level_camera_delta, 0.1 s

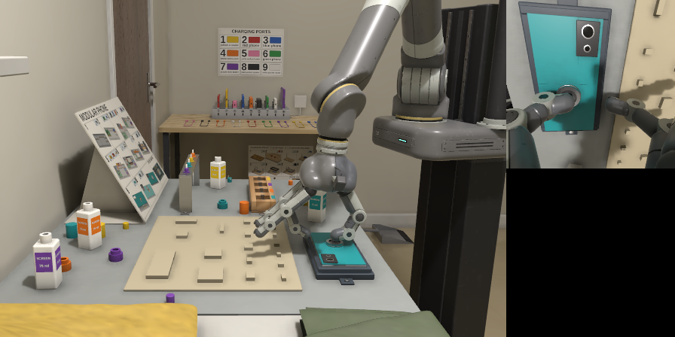R 141 365 972, -8 100 0, -100 -8 -3, 39, tips 0 -33 160, 30 125 157, 0 29 160, -30 122 159. Camera 407, 0 23 97, 100 -2 0

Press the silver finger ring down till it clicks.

R500500500500500500498t500502497i500499501m500500500r500503497
